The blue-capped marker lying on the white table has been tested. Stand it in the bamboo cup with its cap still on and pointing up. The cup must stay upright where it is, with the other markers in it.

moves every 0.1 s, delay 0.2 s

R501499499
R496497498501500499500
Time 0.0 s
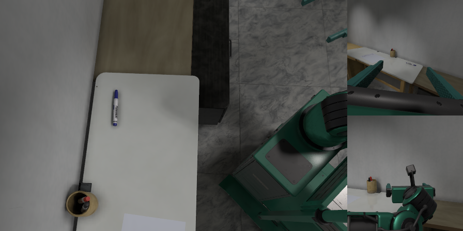C573 R599699382410515460460503592128e733683338

R488495495504501497500
R474492491508501493500
R461489488512502490500
R451487485514501487500
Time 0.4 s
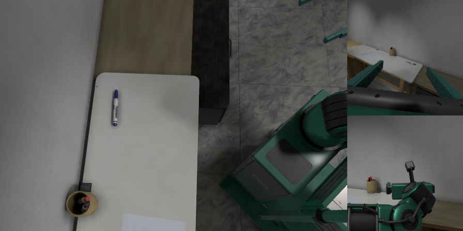C573 R594697381410521462461499592128e729676337

R450487485515501487500
R451489486515501488500
R450490485516500488500
R451492486516499487500
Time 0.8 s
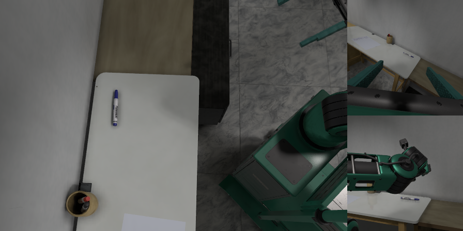C573 R573693375416545470460487591128e710654330

R451493486515498487500
R452495487515497488500
R451497487515497488500
R451499487515496487500
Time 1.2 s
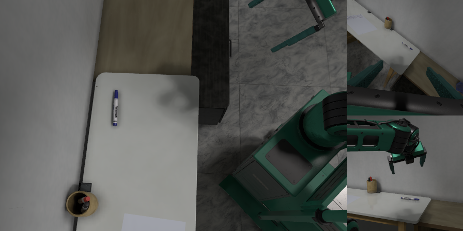C573 R552691370428566481454475585128e689640325

R450501488514495487500
R450505488513494487500
R452507489512493487500
R451510489512492487500
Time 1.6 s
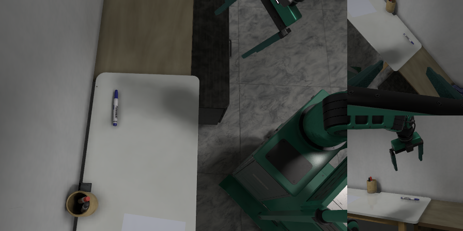C573 R531691365444582491443468576128e665630325

R449514490511491486500
R450518490509490486500
R450522491507489486500
R453525491505488487500
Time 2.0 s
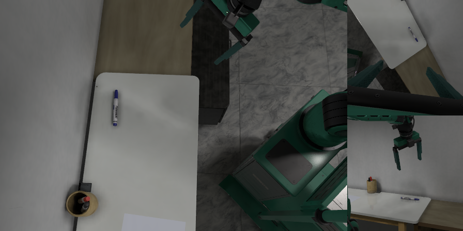C573 R509697361463593498427472562128e635626326

R454529492503487488500
R456533493500487489500
R459536494497487490500
R460540496494486491500
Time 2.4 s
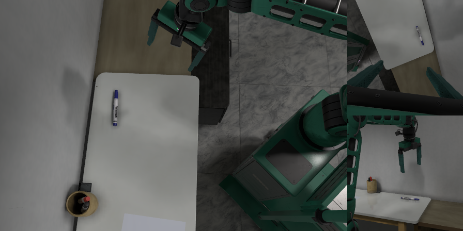C573 R490709357481598498413484546128e602631327

R462542497492486492500
R465542498489486495500
R466544497487486497500
R468545499485486499500
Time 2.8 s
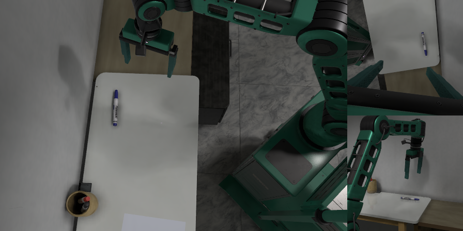C573 R473726356495599485404499528128e575646343

R469545498484487500500
R473541500483489502500
R473542499483489504500e459586555
R479533500486491504500e467578542
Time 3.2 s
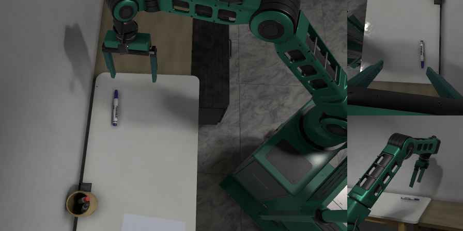C573 R460745356501593463400504508128e558669366

R485525500490494503500e475564528
R494511498494497503500
R498506498
hold
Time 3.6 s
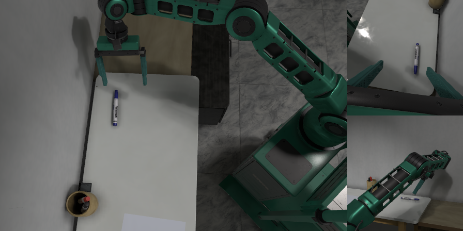C573 R453756357501586449400501498128e550689377

R501500498500500500500
hold
R502499498500500500460
R498502498500500500460
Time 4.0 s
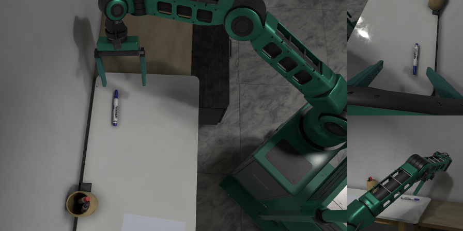C573 R452757356501586448400500498128e550690378

R490508498500500500460
R482521496501500500460
R477533494501500500460
R481539493500500500463
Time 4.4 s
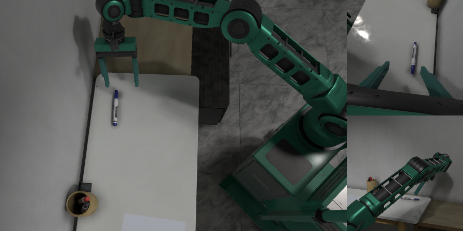C573 R448760356501586448400500498088e546696377

R490537493
R497523494e488532497
R500513495e490527498
R502505498
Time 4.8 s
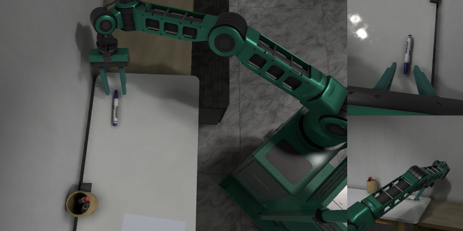C573 R442775354502585448400501498051e539707374

R503501499
hold
hold
hold
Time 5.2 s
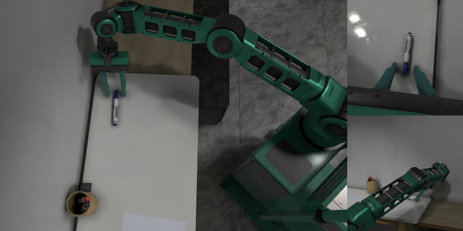C573 R442777354501586448400501498051e539708374

hold
R503498497
hold
R503498498
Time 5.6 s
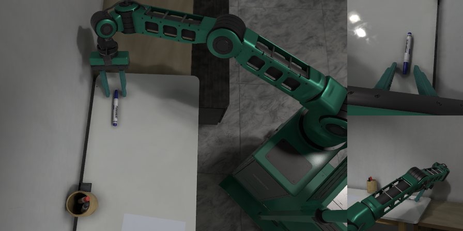C573 R442776354501586448400501498051e539707374

hold
hold
R502499498501500500460
R502499498501500500460
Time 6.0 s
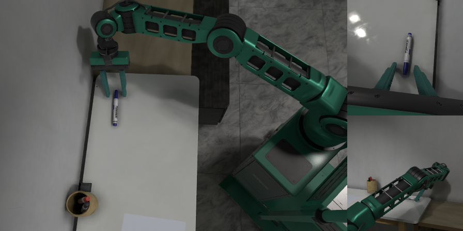C573 R442776354501586448400501498051e539707374

R503499498500500501460
hold
R503499498500500500460
R502500498500499500485
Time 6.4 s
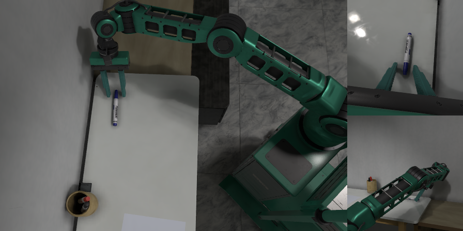C573 R442776354501586448400500499015e539706374

hold
R502500498501500500500
hold
hold
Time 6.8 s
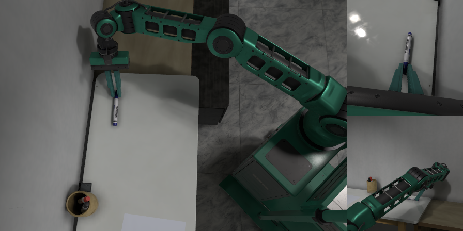C573 R442776354501586448400500498013e539707374

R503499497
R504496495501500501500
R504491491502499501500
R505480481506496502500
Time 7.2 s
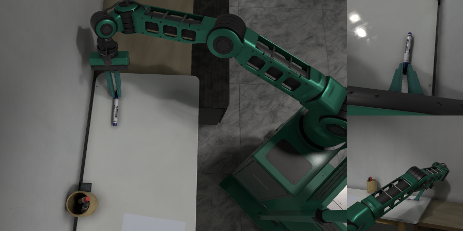C573 R442776353501586449400500498013e539706373

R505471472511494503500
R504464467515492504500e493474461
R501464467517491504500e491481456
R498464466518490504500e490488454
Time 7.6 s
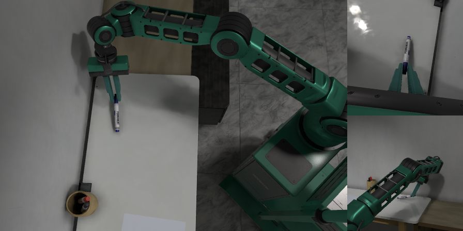C573 R443765344501592461400497491014e540691362

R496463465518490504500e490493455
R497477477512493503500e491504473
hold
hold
